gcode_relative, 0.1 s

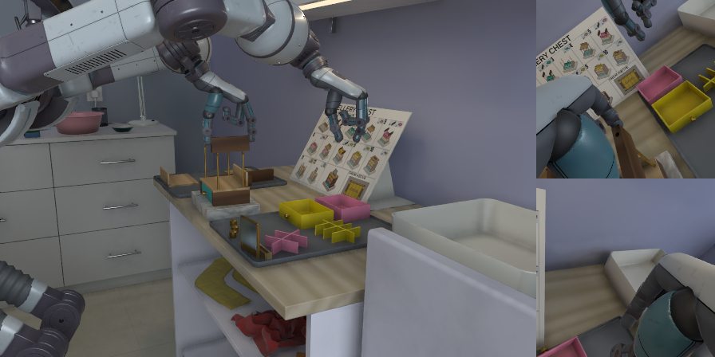R 902 -74 222, 4 -3 -100, 79 -60 5, 11, tips 22 36 153, 23 80 155, 9 54 93. L 618 8 211, 2 -1 -100, -98 -20 -2, 64, tips 21 0 153, 21 -114 155, 9 -55 79. Base. Camera 529 -1208 388, 15 96 -23, 99 -15 0

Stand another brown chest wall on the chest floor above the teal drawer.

T2 G91 G1 X0.0 Y0.0 Z-1.4 A0.2 B0.0 C-0.1 S48.7
